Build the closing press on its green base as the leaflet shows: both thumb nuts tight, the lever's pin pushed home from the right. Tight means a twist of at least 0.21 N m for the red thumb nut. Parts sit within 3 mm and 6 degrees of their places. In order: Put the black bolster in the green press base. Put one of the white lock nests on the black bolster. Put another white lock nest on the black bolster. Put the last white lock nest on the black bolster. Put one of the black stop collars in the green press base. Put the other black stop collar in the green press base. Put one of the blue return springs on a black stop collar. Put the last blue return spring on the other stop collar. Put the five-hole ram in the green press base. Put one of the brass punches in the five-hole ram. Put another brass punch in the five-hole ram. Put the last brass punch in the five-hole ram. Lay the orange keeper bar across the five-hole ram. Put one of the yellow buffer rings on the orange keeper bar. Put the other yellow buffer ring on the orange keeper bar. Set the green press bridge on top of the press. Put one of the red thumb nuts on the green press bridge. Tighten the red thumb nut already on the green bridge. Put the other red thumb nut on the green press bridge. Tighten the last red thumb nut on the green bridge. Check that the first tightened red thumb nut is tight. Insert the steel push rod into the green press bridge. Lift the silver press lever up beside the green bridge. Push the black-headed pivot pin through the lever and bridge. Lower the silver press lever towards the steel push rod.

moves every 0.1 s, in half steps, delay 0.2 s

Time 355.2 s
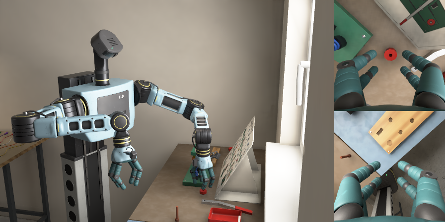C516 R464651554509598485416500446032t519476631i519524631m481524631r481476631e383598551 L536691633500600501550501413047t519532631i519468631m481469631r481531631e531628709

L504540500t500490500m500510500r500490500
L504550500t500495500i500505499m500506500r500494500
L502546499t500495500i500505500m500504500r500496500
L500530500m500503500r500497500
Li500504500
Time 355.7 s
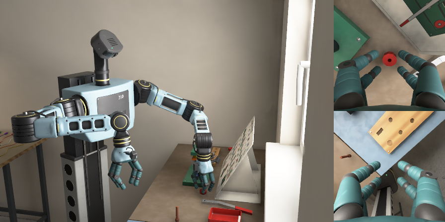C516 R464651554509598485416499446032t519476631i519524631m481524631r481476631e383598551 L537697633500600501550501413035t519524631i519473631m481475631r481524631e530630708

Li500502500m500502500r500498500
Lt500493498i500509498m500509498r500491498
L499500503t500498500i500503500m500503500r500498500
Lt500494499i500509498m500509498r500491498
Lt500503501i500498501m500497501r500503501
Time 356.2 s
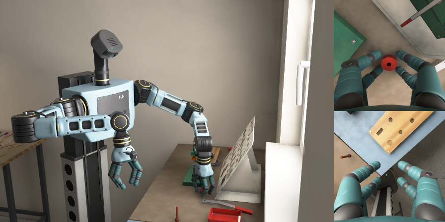C516 R464651554509598485416500446032t519476631i519524631m481524631r481476631e383598551 L537700633500600501550501413024t519519630i519479630m481481630r481519630e529631708

Lm500496501
hold
Lr500503501
hold
L501500502
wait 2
L499498503
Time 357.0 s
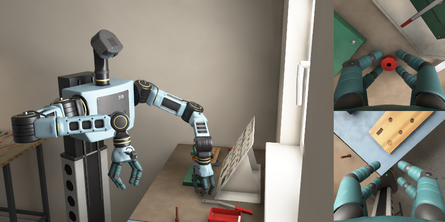C516 R464651554509598485416499446032t519476631i519524631m481524631r481476631e383598551 L537700633500600501550501413026t519521631i519479631m481479631r481521631e529631708

Lt500495500i500504500m500505500r500495500
hold
Li500504500r500495500
Lt500495500i500504500m500505500r500495500
Lt500495500i500504500m500504500r500495500
Lt500496500i500504500m500504500
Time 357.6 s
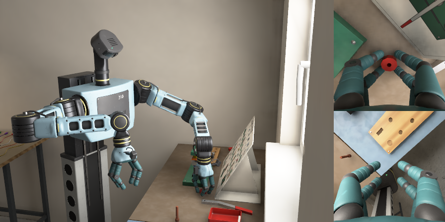C516 R464651554509598485416499446032t519476631i519524631m481524631r481476631e383598551 L537700633500600501550501413017t519516631i519483631m481483631r481517631e529631708

Li500503499m500503499r500497499
Lt500496498i500508497m500509497r500491497
Lt500493496i500511495m500513494r500487494
Lt500494497i500509496m500511496r500489495
L499484503500498500500t500496498i500507497m500509496r500491496
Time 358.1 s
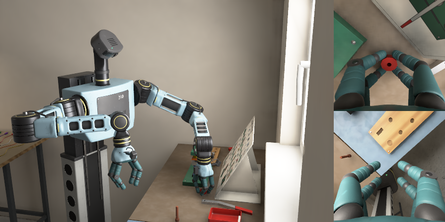C516 R464651554509598485416499446032t519476631i519524631m481524631r481476631e383598551 L538700633500600501550501413008t519512631i519487630m481487631r481512631e529631708

L497458504500494500500t500496499i500507497m500509496r500491496
L494422510500472500500i500508497m500511496r500489496
L489386522500438500500t500495498r500489495
L481362532500406500500t500494497i500510496m500512495r500487494
L478346541500384500500t499493497i500511495m500513494r500486493
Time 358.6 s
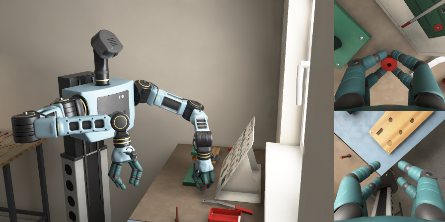C516 R464651554509599485416499446032t519476631i519524631m481524631r481476631e383598551 L537692634500600500557500418005t519510630i519489629m481488630r481512630e530629709

L478342545500372500500t499493497i500513494m500515493r500485493e514450531
L479344547501366502500e512450528
L482366552501364502500t500493497i500513494r500485493e511440535
L488400560502362504500i500510496m500512494r500489495e506448542
L498440566502364504500t499494497i500506498m500511495r500494497
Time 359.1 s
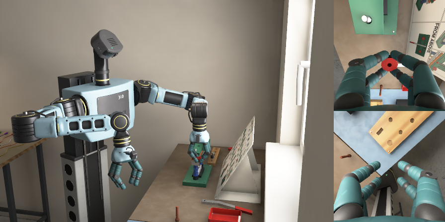C516 R464651554509599485416500446032t519476631i519524631m481524631r481476631e383598551 L533662642501600499599499486001t519509629i519492628m481490629r481507628e533620717

L505478570502368504500i500505499m500510496r500495498
L508502563501386502500t499495498i500505498
L509514552503410501500i500506497m500509496
L507514535503440501500
L504508521m500508497
